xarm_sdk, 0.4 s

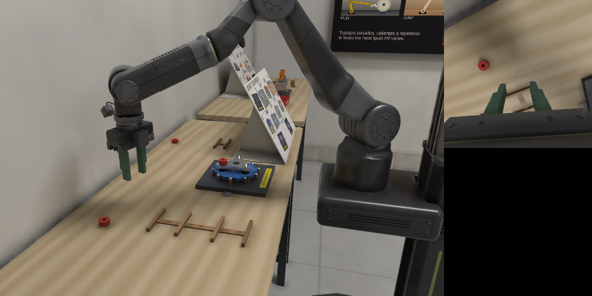R 623 272 117, 0 -1 -100, -31 -95 1, 41. Base. Camera 184 1013 494, 26 -90 -35, -96 -27 0
arm.set_servo_cartesian([623.2, 271.8, 116.7, 179.6, -0.1, -18.0])
arm.set_gripper_position(317)
base.move(0.0, 0.0, 0.0)

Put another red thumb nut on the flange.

arm.set_servo_cartesian([668.2, 338.5, 89.0, 179.8, -0.1, 8.5])
arm.set_gripper_position(331)
base.move(-0.1, -0.1, 0.0)
